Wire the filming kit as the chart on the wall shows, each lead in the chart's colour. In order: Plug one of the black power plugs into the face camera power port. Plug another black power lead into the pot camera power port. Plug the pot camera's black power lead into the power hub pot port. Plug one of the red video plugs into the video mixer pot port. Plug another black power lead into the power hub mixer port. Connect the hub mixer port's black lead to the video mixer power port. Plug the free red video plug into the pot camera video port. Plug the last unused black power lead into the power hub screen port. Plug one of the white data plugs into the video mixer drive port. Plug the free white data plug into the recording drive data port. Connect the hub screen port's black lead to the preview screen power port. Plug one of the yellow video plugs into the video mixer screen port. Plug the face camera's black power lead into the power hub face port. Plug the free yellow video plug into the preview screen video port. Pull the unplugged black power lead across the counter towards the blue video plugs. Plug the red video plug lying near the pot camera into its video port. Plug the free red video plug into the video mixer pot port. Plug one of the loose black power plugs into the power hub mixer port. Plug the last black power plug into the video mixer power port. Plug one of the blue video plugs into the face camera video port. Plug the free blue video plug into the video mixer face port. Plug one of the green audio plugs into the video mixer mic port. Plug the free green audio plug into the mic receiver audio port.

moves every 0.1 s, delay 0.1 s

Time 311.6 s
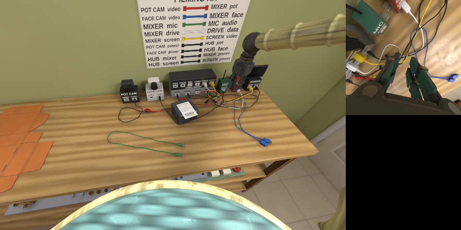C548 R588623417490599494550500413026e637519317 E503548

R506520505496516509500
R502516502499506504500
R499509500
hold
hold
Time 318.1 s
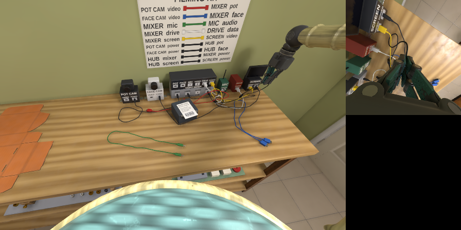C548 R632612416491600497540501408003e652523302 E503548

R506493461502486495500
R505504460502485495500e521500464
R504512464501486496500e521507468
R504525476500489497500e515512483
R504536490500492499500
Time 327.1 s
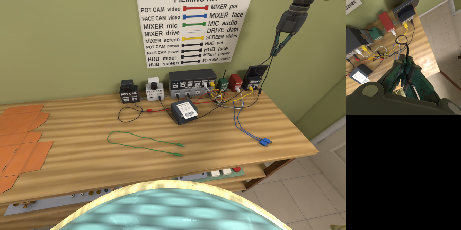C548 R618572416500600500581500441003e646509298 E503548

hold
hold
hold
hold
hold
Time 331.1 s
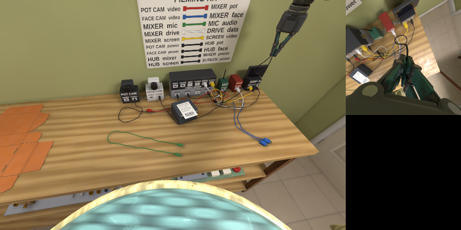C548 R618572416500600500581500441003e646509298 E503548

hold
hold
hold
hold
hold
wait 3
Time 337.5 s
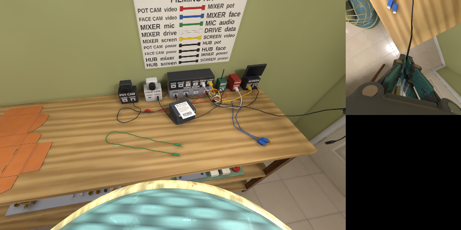C548 R668596340500600500558500581003e681581230 E503548

hold
hold
hold
R508501495
R516501489
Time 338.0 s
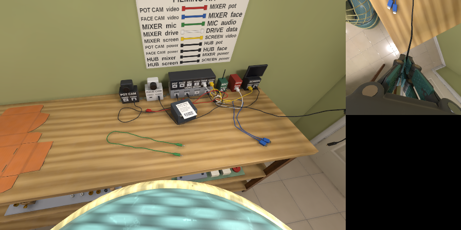C548 R671596340500600500558500581003e683583228 E503548

R520501487
R520502487e499507488
R518501488e499504489
R514500489e499506492
R507497494e499505496
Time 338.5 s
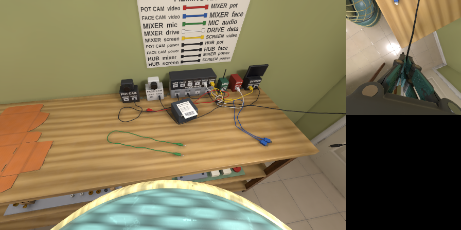C548 R682596333500600500559500581003e683587223 E503548

hold
hold
hold
hold
hold
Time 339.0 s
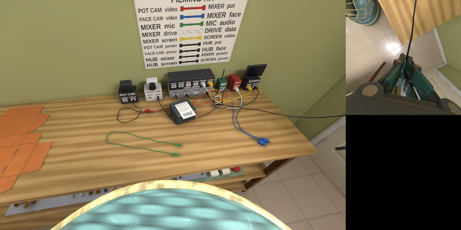C548 R680597333500600500558500581003e679588224 E503548

R494497500
R493497500
hold
hold
hold
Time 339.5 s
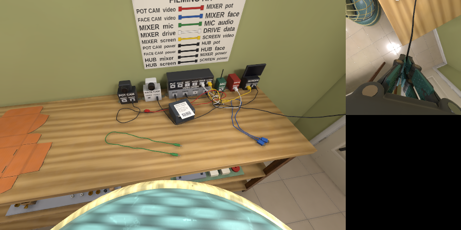C548 R677597333500600500558500581003e678587224 E503548

hold
hold
hold
R507501496
R515502491
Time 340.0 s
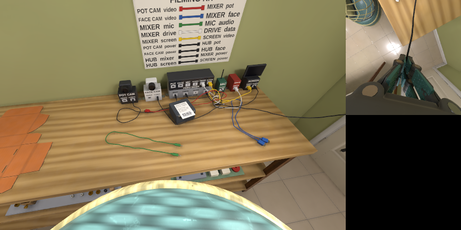C548 R678596333500600500558500581003e679588223 E503548

R519502488e498508487
R519502488e498504485
R517503490e498504487
R515502492e499502491
R509502495e499502493
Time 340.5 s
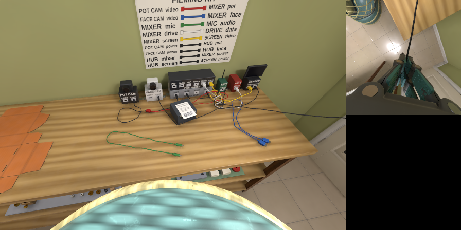C548 R689597327500600500558500581003e680590218 E503548

hold
hold
hold
hold
hold
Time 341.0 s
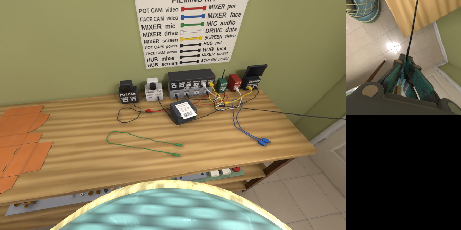C548 R691597326500600500558500581003e680590218 E503548

hold
R504499495
R511499490e499500491
R514499487e499498488
R513499488e498501488
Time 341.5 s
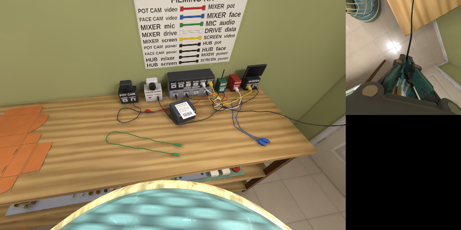C548 R694597323500600500558500581003e679589215 E503548

R512499491e498502490
R509500493e499499493
R505500494
hold
hold
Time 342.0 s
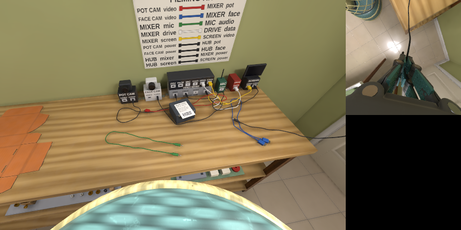C548 R698597319500600500558500581003e676589212 E503548

hold
hold
R496499500
R497500500
R498501501
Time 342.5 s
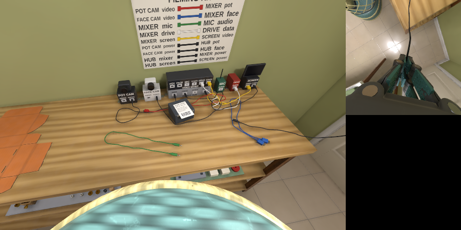C548 R696597319500600500559500581003e674589212 E503548

hold
hold
hold
hold
hold
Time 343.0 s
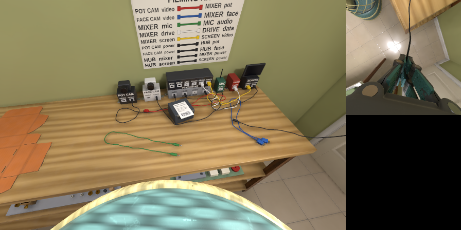C548 R696597319500600500558500581003e674589212 E503548

hold
hold
hold
hold
hold
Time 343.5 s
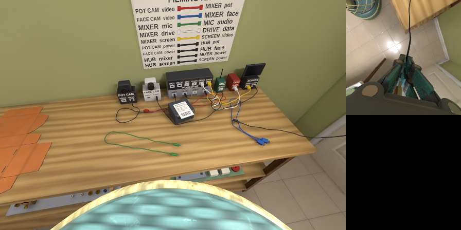C548 R696597319500600500558500581003e675589212 E503548

hold
hold
hold
hold
hold
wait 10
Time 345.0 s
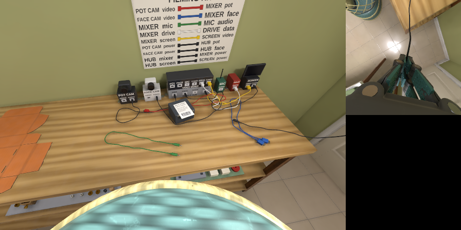C548 R697597319500600500558500581003e675589212 E503548

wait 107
R498498501500501501500
R494489507501504502500
R489477514502507503500
R484465521503510503500e504479515
R481458525504513504500e504476518
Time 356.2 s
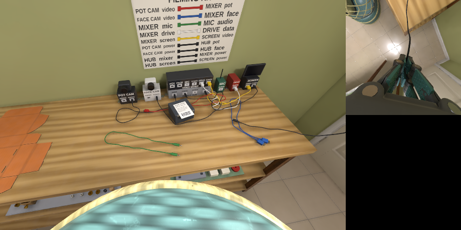C548 R694591323497600502565500576003e676584217 E503548

R478454528505514504500e504477522
R478453528505515504500
R478454528505515504500
R479454528506514504500
R479454528506514504500
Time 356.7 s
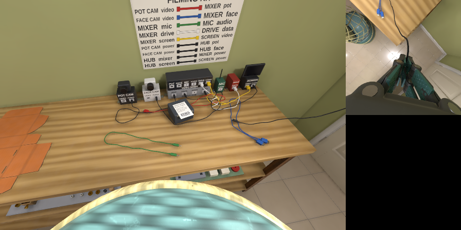C548 R683567337492599513583500556003e676572232 E503548

R479454528506515504500
R479457528506515503500
R478457529506515502500
R476458529506516502500
R474460529506517501500
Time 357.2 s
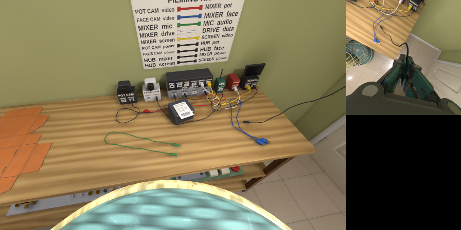C548 R673542353491596526595500531003e675559247 E503548

R472462529506518501500
R470463530506519501500
R468465530506519500500e493484523
R467467530506520499500
R467470530505520499500
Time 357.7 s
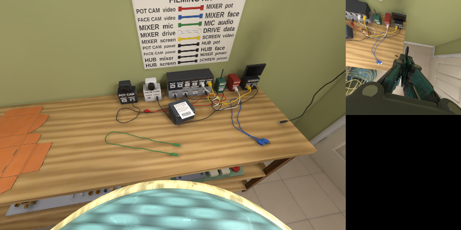C548 R658521369501593537600500496003e672544263 E503548

R468469529505520499500
R471472526505518499500e488471511
R475476523505516499500e487465503
R484480516504513499500e488470500
R492489511503509499500e492482501
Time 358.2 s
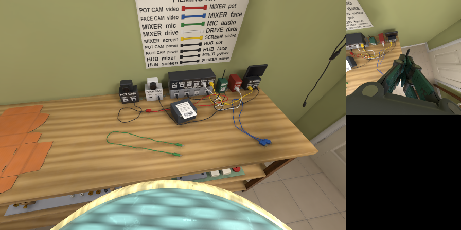C548 R645504383517589542593500462003e669525271 E503548

R500506507501506501500e497491499
R500523504498505502500e500496496
R490534503496506503500
R480540503494508503500
R472543502493510503500
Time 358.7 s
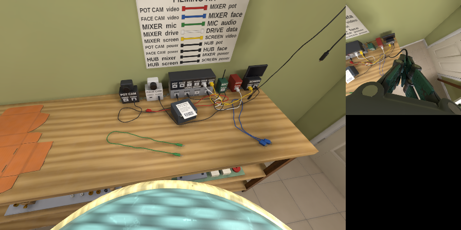C548 R641514387520591537587501450003e666524271 E503548

R466541500494511504500
R462538496494511504500e499500503
R461535492495511504500e498497502
R462534491495512505500e498500505
R465535492495513506500
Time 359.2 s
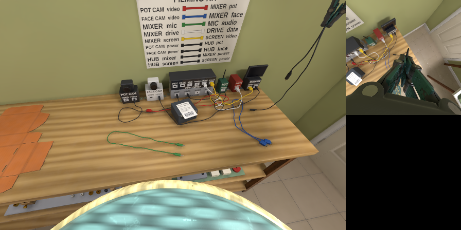C548 R623535385521595522574500433003e667523275 E503548

R467536493495512506500
R464535493496512506500
R460534492496512505500e496503513
R459535491496512505500
R462537491497512505500
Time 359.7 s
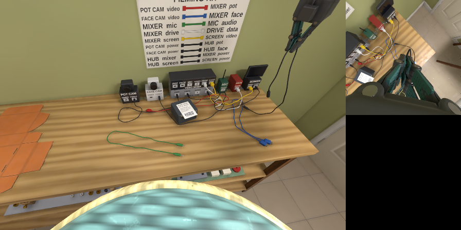C548 R603555381516598510556500417003e664523281 E503548

R466538491498511506500
R468539490498511506500e499508510
R469539489498510505500e500510511
R469541489498510504500e500509510
R470541488499510504500e499508510
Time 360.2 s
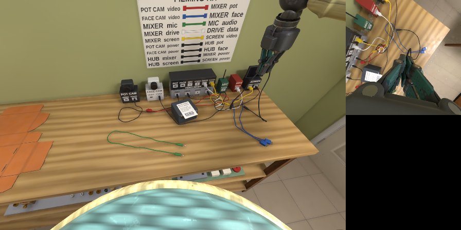C548 R585577375509600503538500407003e663526287 E503548

R471541488499510505500e499509510
R471542488499510505500e498509511
R474543486499509504500e499511510
R478544484500507504500e501513507
R487544479500505503500e506517501
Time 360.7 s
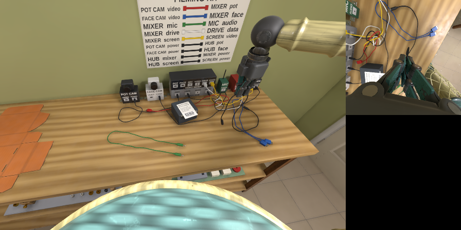C548 R570600368503600500520500402003e662531292 E503548

R495544475500503502500
R501543473500502502500
R505543471
R506541470e513522487
R505541469e512523488
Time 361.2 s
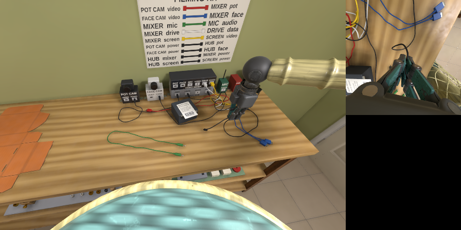C548 R570624354499600500516500401003e668541288 E503548

R505541469e511523488
R505540469e510521488
R504536472e509520489
R503531475
R502523481
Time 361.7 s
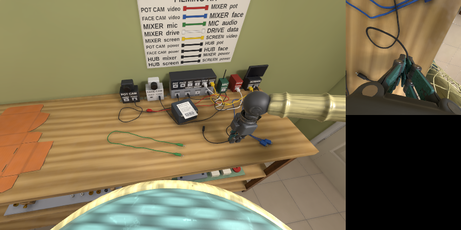C548 R572646338499600500516500401003e673552282 E503548

R501515488
R501508494
hold
hold
hold
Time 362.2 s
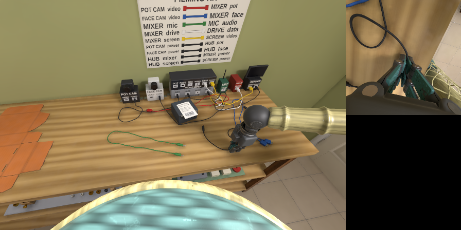C548 R573651333499600500516500401003e674554281 E503548

hold
hold
R501500500
R502500500
hold
hold
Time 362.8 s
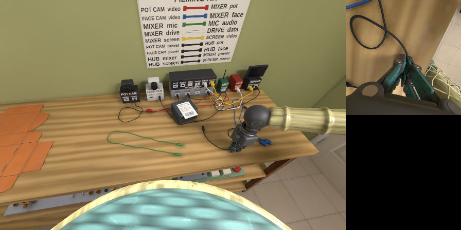C548 R574652333499600500516500401003e675555280 E503548

hold
R500500500500500499540
R500500500500500499540
R500500500500499500540
R499498500500500500529
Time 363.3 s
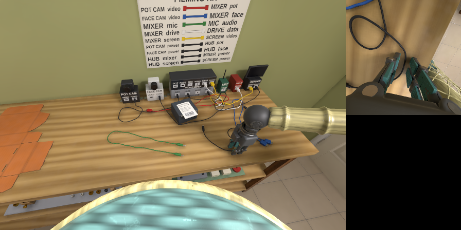C548 R574652333500600500516500401047e675555280 E503548

R499489499500500500500
R499478500
R497469501500496500500e501493493
R495465503500492500500
R492465505500488500500
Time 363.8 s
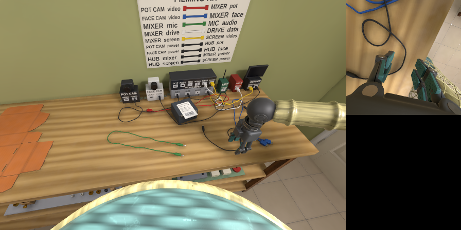C548 R573639334500600500522500402055e675551277 E503548

R491467506500486500500
R491473506500487500500
R494480504500490500500
R497490502499495500500
R499496501
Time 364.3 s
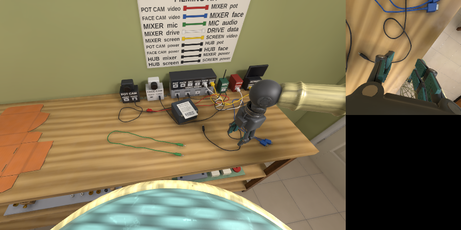C548 R570626336500600500541500409055e673544279 E503548

hold
R499500500
hold
hold
R488499508501491499487e492495517
R475497517501481499500
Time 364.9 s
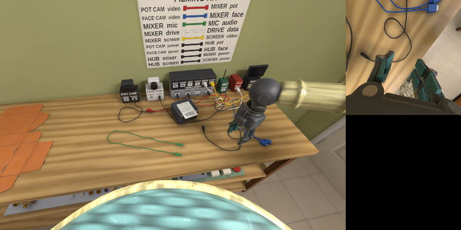C548 R568626338500600500545500411053e671543282 E503548

R461495526500472499500
R452494531500466499500e460477558
R447494534501462499500e456483560
R446495535502460500500e453487556
R447496536502460500500e454490550
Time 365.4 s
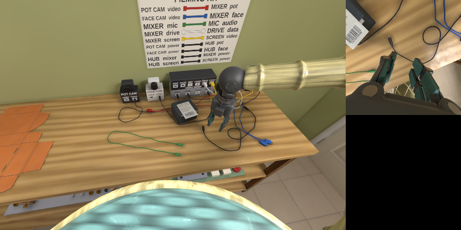C548 R543624354502600501590499456042e650533312 E503548

R447497536502461500500e454495546
R445498536501461501500e455500543
R445499536501461501500e454503540
R446500536502460501500e455506537
R446501536502460501500e454510535
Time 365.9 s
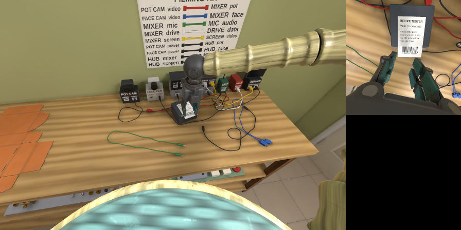C548 R513623373499600503596500529042e623532336 E503548

R447503536502461501500e456514532
R447506536502461502500e454517530
R447509536502461502500e454520528
R448512535502462502500e453523526
R452514533502464501500e457524522
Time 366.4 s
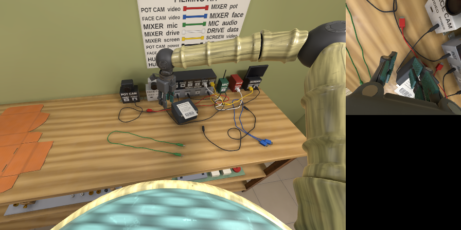C548 R484627392495600502551501586042e598542352 E503548

R458514529502468501500e460523518
R467512523501475501500e468519513
R476509517501482501500
R488504509501490501500
R497501503
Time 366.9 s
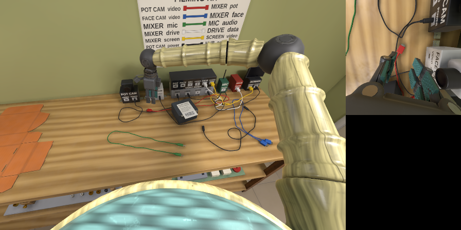C548 R468633403493600500512501599043e581551359 E503548

hold
hold
hold
hold
R500508496500506500493
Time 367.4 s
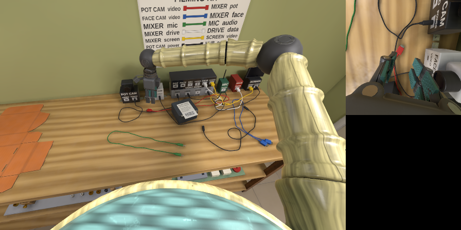C548 R468633403493600501512500599043e582551359 E503548

R500518492500512500500e501506501
R500527489501516500500e503509501
R500531489501517501500e500511502
R500531491500513500500e499511502
R500527494500507500500e498511502
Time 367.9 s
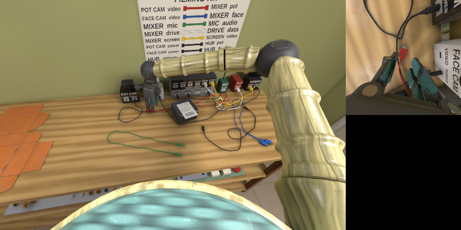C548 R468647398493600503537500593035e581555360 E503548

R500520497500503500500e500509501
R500514498
R500506500
R500502500
R500500500
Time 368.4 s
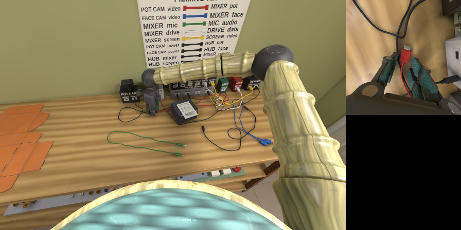C548 R468653397493600503540500592035e581558360 E503548

hold
hold
R500499500
R500497500
hold
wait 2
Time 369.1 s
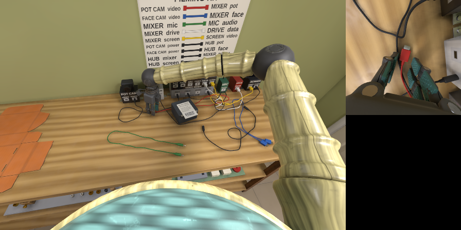C548 R468652397493600503540500592035e581557360 E503548

hold
hold
R500500499
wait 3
R500500500500500500465
hold
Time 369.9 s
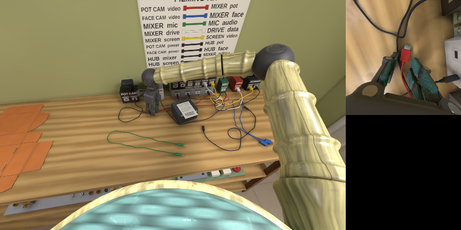C548 R468652397493600503540500592032e581557360 E503548

hold
hold
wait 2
R500492499
R501484499
R502482499e505493498
